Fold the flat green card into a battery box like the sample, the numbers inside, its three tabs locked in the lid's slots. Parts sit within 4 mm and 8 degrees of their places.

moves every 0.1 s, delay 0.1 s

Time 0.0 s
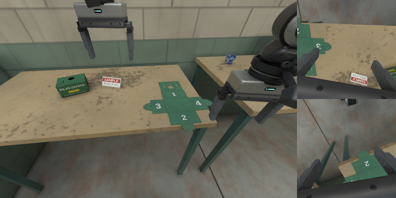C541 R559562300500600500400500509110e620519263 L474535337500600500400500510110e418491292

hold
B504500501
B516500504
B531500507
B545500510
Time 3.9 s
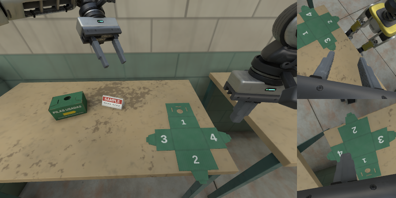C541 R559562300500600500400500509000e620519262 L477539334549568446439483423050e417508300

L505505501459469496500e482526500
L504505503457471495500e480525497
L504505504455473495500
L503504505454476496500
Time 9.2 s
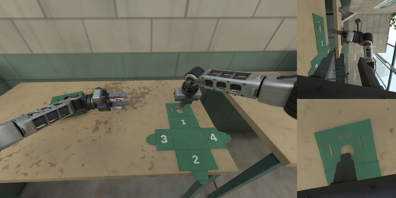C541 R546614364499597526600500504000e585542293 L478586350599500512503403476050e397567279

R500516504
R500510502
R500507501
hold
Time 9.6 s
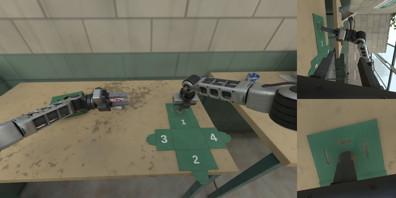C541 R545621366499597526600500504000e583545294 L478586350599500512503403476050e397567279

hold
hold
R501501500500500500519
hold
hold
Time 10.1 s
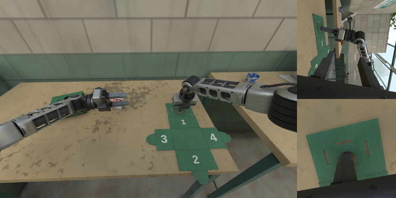C541 R545621366499597526600500504016e583545294 L478586350599500512503403476050e397567279

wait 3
R499498500
R497493499501500500500
R493485497502500500500 L504502501
R490478495503499500500 L512507501e510510502
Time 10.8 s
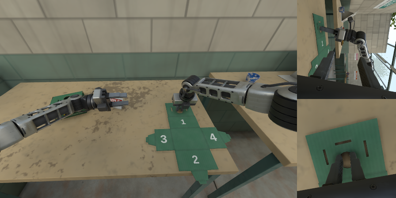C541 R544619365499596527600500504016e584543294 L478586350599500512503403476050e397567279

R481474492505498500500 L522515503e519520503
R470472487507498501500 L531522504e528527504
R460472483509497501500 L536524504e533528504
R456472481511496501500 L536520504e533523504
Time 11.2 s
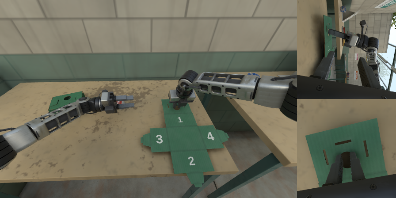C541 R537610362498594533600500506016e586538293 L486592351599500511502403476050e404574280

R459476481510496501500 L533514504e527515506
R468482485508497501500 L530507504
R480489491505499501500 L526502503
R491495496 L520500503
